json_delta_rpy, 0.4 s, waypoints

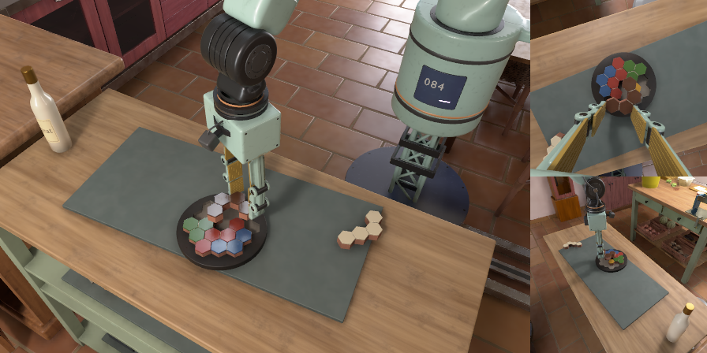R 820 -239 93, -1 0 -100, -42 -91 1, 62. Camera 1307 82 787, -59 -33 -74, -49 87 0

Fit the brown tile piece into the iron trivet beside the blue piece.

{"arm": {"position": {"x": 2.3, "y": 15.8, "z": -17.5}, "rotation": {"roll": 0.4, "pitch": -0.2, "yaw": -6.5}, "grip": 0.34}}
